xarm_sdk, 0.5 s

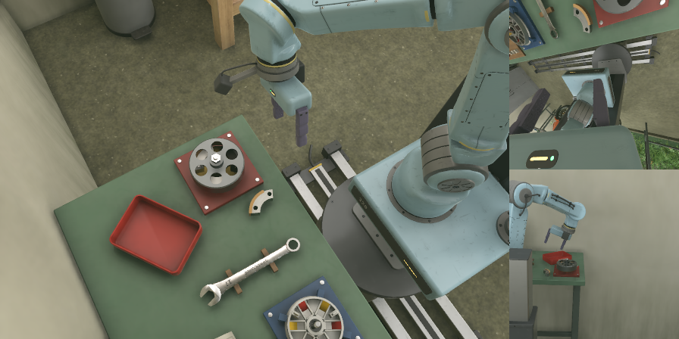R 344 -207 1008, 10 33 -94, -6 -94 -34, 72. Camera 590 115 1692, -20 -34 -92, -86 51 1
arm.set_servo_cartesian([343.9, -206.7, 1008.2, -160.0, -4.0, -5.1])
arm.set_gripper_position(850)

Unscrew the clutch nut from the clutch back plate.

arm.set_servo_cartesian([406.7, -231.4, 987.5, -170.0, -1.8, -2.9])
